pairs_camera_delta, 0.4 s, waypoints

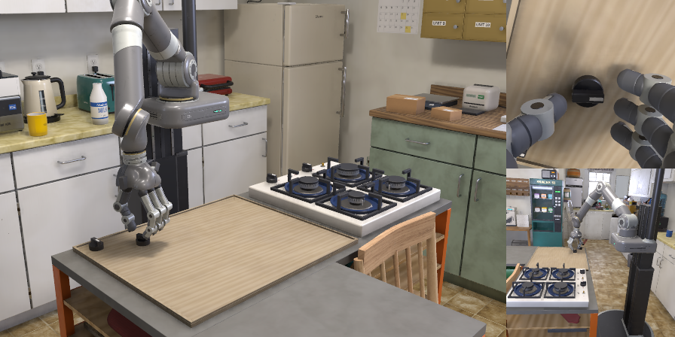R -295 151 1477, 5 96 27, 91 7 -42, 46, tips 0 -36 176, 30 34 178, 0 34 178, -30 34 178. Base. Camera 645, 0 -96 -30

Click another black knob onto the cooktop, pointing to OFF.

position x=+0 y=+23 z=+8 rotation rx=-0.1 ry=+0.0 rz=+0.0 grip=-1 thumb thumb_x=+0 thumb_y=+0 thumb_z=+0 index index_x=+0 index_y=+0 index_z=+0 middle middle_x=+0 middle_y=+0 middle_z=+0 ring ring_x=+0 ring_y=+0 ring_z=+0
